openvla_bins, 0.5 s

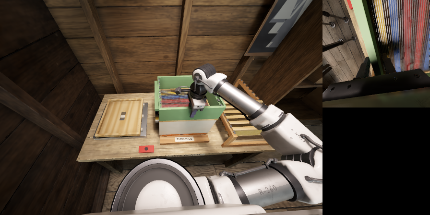R 158 24 569, 0 65 76, -5 -76 65, 36. Base. Camera 732, 0 -66 -76

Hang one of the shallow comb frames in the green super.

128 90 84 128 128 128 83 128 128 128
